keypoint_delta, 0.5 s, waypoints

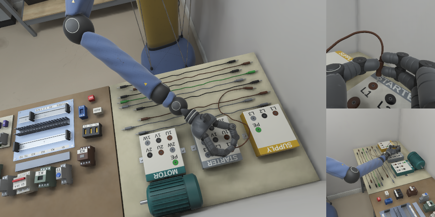R 197 730 144, 76 4 -65, -65 -5 -76, 3, tips 0 -14 158, 15 11 160, -15 12 160. Camera 846, -8 92 39, 100 9 0

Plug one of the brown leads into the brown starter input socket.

R511511502497501496503500503t500518488i500485491m500483490
